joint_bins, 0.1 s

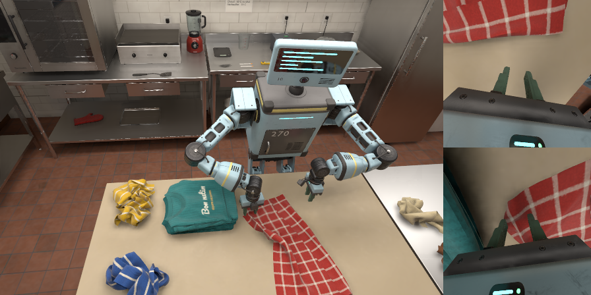R joints 84 52 -100 118 65 -73 65, 364 -232 840, 1 0 -100, -10 100 0, 43. L joints 89 27 -93 118 -107 87 2, 348 68 917, 1 0 -100, -100 0 -1, 32. Torso joints 490. Base. Camera 1150 -498 2004, -74 10 -67, 11 99 3

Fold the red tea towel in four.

127 128 128 127 127 129 128 100 128 128 128 128 128 128 128 74 128 128 128 128
